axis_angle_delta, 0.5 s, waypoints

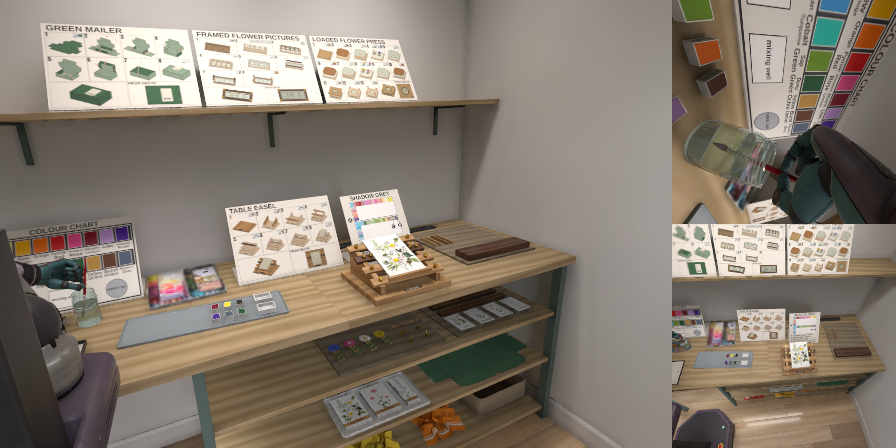R 656 45 124, 3 -87 -49, 100 3 0, 0, tips 17 36 107, 19 53 108, 6 44 67, -10 41 61, -21 40 55. Base. Camera -597 -272 580, 89 -36 -27, -38 -92 -4

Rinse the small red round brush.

position: 1.1 -1.3 0.1; rotation: 0.33 0.70 -0.63 0.1; thumb: 0.0 0.2 -0.1; index: 0.0 -0.4 -0.2; middle: 0.0 0.0 0.0; ring: 0.0 0.0 0.0; little: 0.0 0.0 0.0
